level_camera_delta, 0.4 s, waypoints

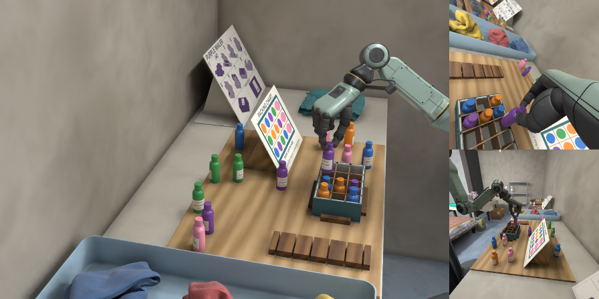R 289 715 1414, -6 100 -3, -89 -6 -45, 5, tips 19 39 148, 21 72 150, 8 54 76, -14 51 67. Base. Camera 908, 0 46 89, 100 0 0

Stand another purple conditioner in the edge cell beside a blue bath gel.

R501538500500500500495t502513496i502487496m500500500r500499500 B500500500
